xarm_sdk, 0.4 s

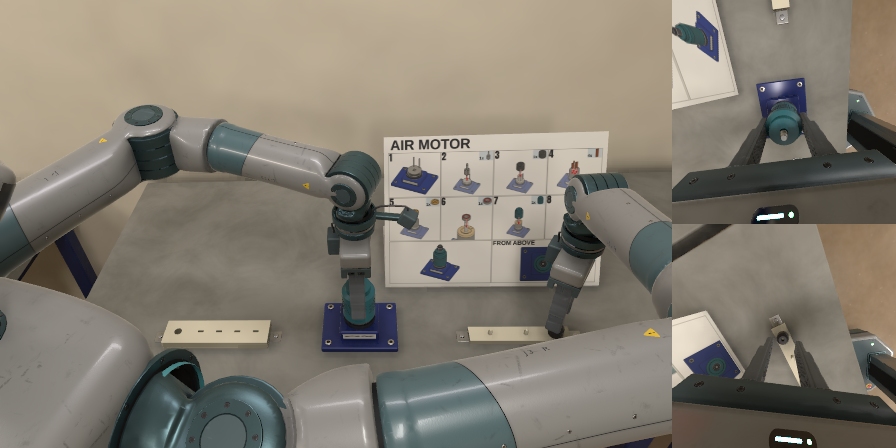R 579 -548 912, 0 0 -100, -96 29 0, 40. L 500 -206 937, 0 0 -100, -95 -30 0, 58. Base. Camera -98 -412 1654, 71 28 -65, 32 -94 -6
right.set_servo_cartesian([578.9, -547.5, 911.6, 179.9, -0.2, -106.9])
right.set_gripper_position(268)
left.set_servo_cartesian([500.0, -205.6, 937.4, -180.0, 0.0, -72.4])
left.set_gripper_position(386)
base.move(0.0, 0.0, 0.0)

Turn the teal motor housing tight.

right.set_servo_cartesian([579.0, -547.7, 911.5, 179.8, -0.2, -106.9])
left.set_servo_cartesian([500.3, -205.4, 937.4, -180.0, 0.1, -73.3])
left.set_gripper_position(472)
base.move(-0.1, -0.2, 0.0)
